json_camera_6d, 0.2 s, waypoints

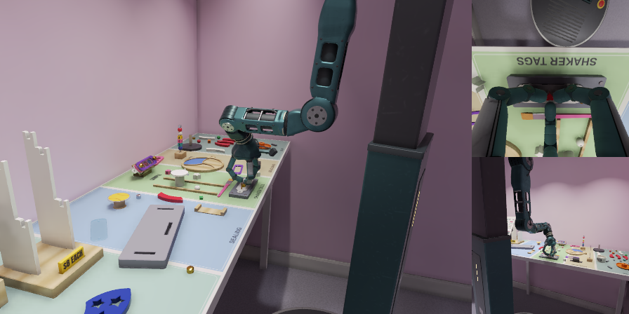R 31 89 1095, -3 95 30, -71 19 -68, 12, tips 0 -15 135, 12 7 136, -12 7 136. Base. Camera 428, 3 -95 -30
{"arm": {"position": [0.031, 0.089, 1.095], "rotation": [0.702, 0.232, -0.673, -0.711, 0.192, -0.676], "gripper": 0.012, "thumb": [0.000, -0.015, 0.135], "index": [0.012, 0.007, 0.136], "middle": [-0.012, 0.007, 0.136]}, "base": [0.000, 0.000, 0.000]}

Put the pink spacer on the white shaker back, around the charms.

{"arm": {"position": [0.031, 0.089, 1.095], "rotation": [0.702, 0.232, -0.673, -0.711, 0.193, -0.676], "gripper": 0.015, "thumb": [0.000, -0.015, 0.137], "index": [0.013, 0.008, 0.137], "middle": [-0.014, 0.008, 0.137]}, "base": [0.000, 0.000, 0.000]}
